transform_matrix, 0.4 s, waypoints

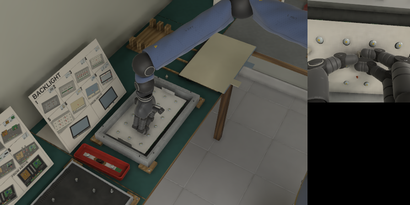R 824 -65 26, 0 0 -100, -1 100 0, 0, tips 0 -13 159, 15 13 161, -15 1 156. Base. Camera 235 790 1304, 37 -57 -74, -84 -54 0
matrix: -1.000 -0.012 -0.005 0.824 -0.012 1.000 -0.003 -0.065 0.005 -0.003 -1.000 0.026; gripper: 0.000; thumb: 0.000 -0.013 0.159; index: 0.015 0.013 0.161; middle: -0.015 0.001 0.156
base: 0.000 0.000 0.000

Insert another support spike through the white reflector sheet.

matrix: -1.000 -0.011 -0.002 0.824 -0.011 1.000 -0.004 -0.065 0.002 -0.004 -1.000 0.029; thumb: 0.000 -0.010 0.157; index: 0.015 0.006 0.159; middle: -0.015 0.005 0.158
